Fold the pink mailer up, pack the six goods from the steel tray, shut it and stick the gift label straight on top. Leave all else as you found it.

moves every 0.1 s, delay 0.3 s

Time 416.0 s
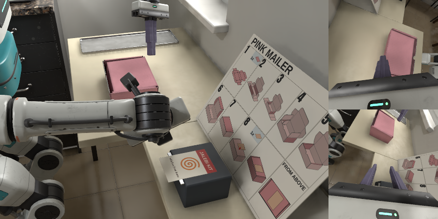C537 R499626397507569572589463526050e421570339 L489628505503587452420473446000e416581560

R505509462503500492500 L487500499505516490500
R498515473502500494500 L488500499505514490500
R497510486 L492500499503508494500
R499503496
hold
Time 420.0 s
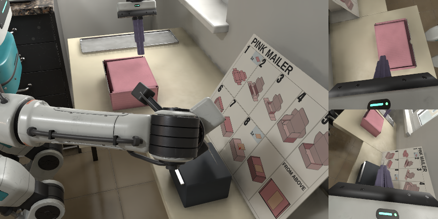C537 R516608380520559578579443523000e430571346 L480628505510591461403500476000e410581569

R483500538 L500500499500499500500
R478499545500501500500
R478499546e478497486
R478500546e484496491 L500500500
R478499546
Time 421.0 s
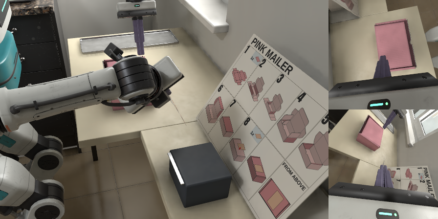C537 R500608417521559578579443522000e416571337 L480628504510591461403500475000e410581569

R479500546500500500500
R480500546e514497508 Le500501500
R480499546
R481500545
R482503545
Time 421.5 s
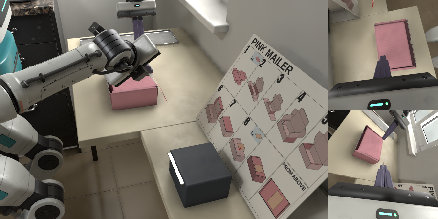C537 R488608443522559578579443521000e419571338 L480628504510591461403500475000e410581569

R485505546500501500500
R487507546e528496524
R488508547e530494529
R489508545e529498532
R493509529 Le499499501
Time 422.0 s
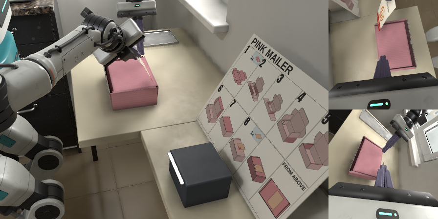C537 R479609469523559577579443521000e431570347 L480628504510591461403500475000e410581569

R499509510501501500500
R502508500
R501508498
R495508498
R489509497
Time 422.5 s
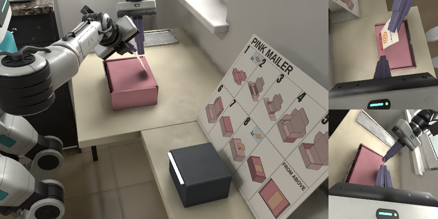C537 R475614485523559578579443520000e443569359 L480627504510591461403500475000e410581569

R487512496
R487514496 L500501498
R487517497 L503505485501500500500
R489519497 L506509470503500501500
R492520497 L506513469505500501500
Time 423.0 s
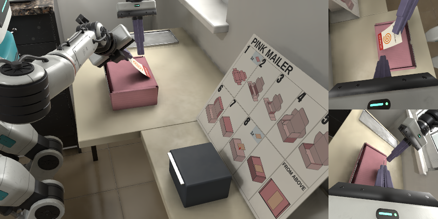C537 R471620483523559578579443520000e442572358 L480628504510591461403500475000e410581569

R494518499 L505516476505500501500
R496511500 L504516486
L502514494
L500508499
hold
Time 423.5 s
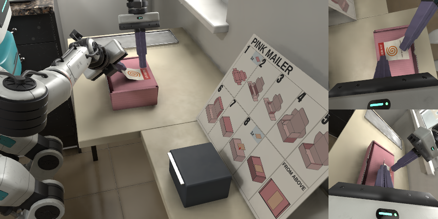C537 R466630482523559578579443520000e440578356 L483634491508594467403500476000e417581559

hold
R500500500500500501520
hold
hold
hold
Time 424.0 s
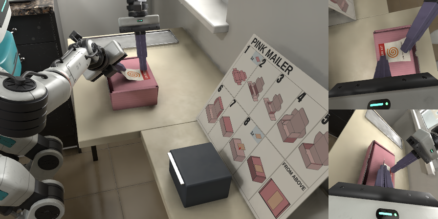C537 R466630482523559578579442520000e440578356 L483635490509594467403501475000e417582557

hold
hold
hold
hold
R499495492
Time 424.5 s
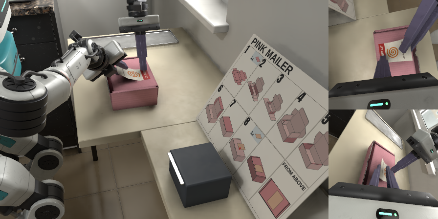C537 R466630482523559578580443520020e440578356 L483635490509594467403501475000e417582557

R494482475
R499480464
R518493463
R532510472500499500480 L499506500502500501500
R534523486 L497501501507500502500
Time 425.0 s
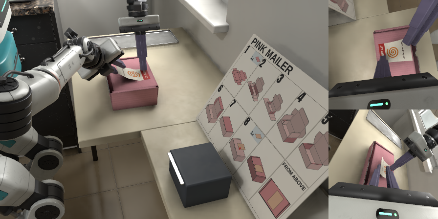C537 R464624475523559577580443519020e436575351 L483635490509594467403501475000e417582557

R525528495 L492498500511500503518e508485488
R512525499 L484499498514500503500e508484487
R503517499 L479500497516500503500e507486486
R501511498 L478502497517500503500
L483505498514500502500
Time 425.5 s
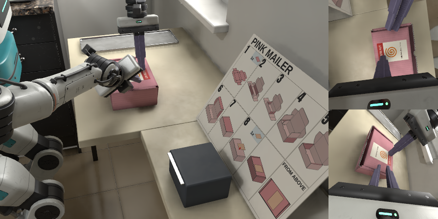C537 R478633465522558578580443520014e431575346 L481635490507597479403501475000e419579554

L492508499
R500509499 L500509494
L505506484500500501500
L508506472
R500509499 L509506467
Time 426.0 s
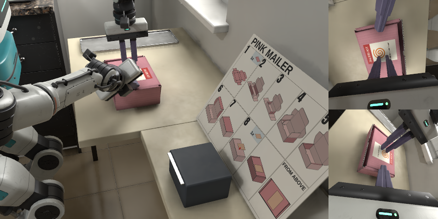C537 R478634465523557579579442519000e431576347 L472636489504600501403504475018e422574547

L507504475
L503500486
L502498495498500500540
L502497500499500500540
L501499500500500500540
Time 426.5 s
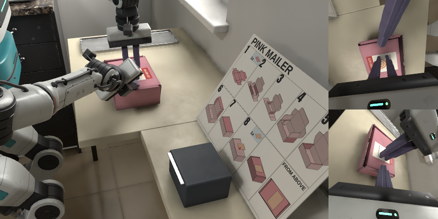C537 R478634465523557579579441519000e431576347 L475636477503600502403503476018e426574535

L501500500500500500540
L501501500500500500540
L501500500499500500535
hold
L501501500500500500500
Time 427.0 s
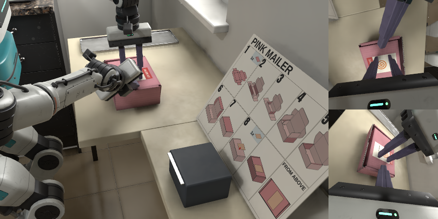C537 R478634465523557579579442519000e431576347 L475636477503600501403503476048e426574534

hold
hold
L501502500
L501507500
L499508506
L496506517
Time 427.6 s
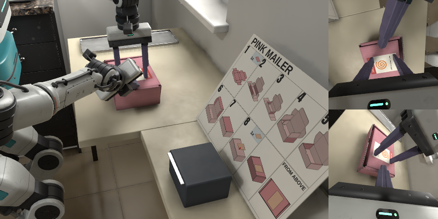C537 R478634465523557579579442519000e431576347 L475636477503600501403503476072e426574535

L493506528e494499527
L493506532e492500530
L494506528
L498506516
hold
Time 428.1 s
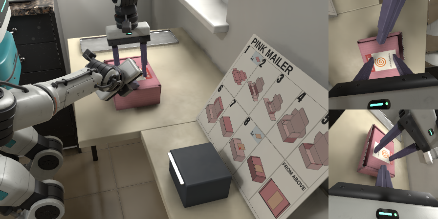C537 R478634465523557579579441519000e431576347 L473636482504600499403503475072e425574541

hold
R501492497 L499488507
R501477494497500501540 L498471511502500500488
R502467490499500500540 L495465516
R502470484500500500540 L491473526
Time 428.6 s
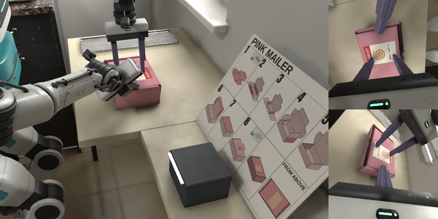C537 R478634465523557579579441519000e431576347 L472636488504600499403503476072e423574547

R504474478500500500540 L490479537
R504475473500500500540 L487481543500500501500e482490534
R505475469500500500539 L486480545e478490536
R505476470 L486481547e477492533
R503486482 L486482547e474489532
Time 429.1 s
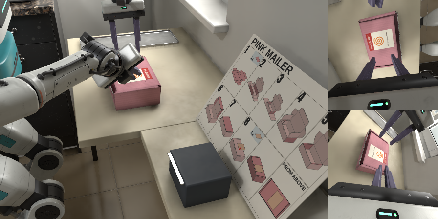C537 R479620458523559577580443520021e425572342 L469622501504600501403504476060e419568557

L487483543e474483527
L492489526
L497497508
hold
hold
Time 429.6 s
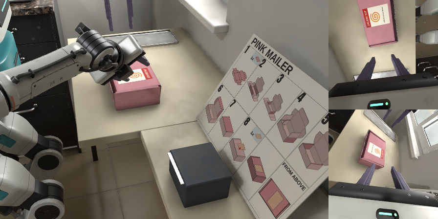C537 R481610446523559577579443520060e416570337 L461611526504600501403504476060e405561576

R500500500
hold
hold
hold
L500500500
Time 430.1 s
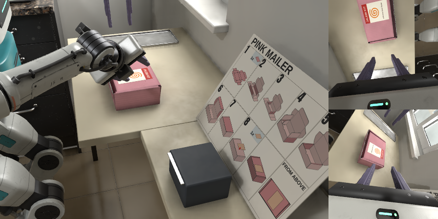C537 R481610446523559577580443520060e416571337 L460610528503600501403504476060e404560577

hold
hold
hold
hold
hold
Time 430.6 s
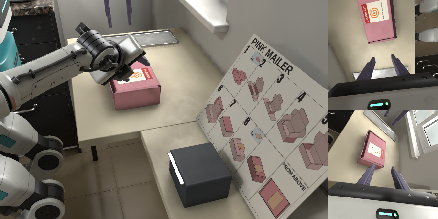C537 R481610446523559577580443520060e416571337 L460610528503600501403503476060e404560577

done
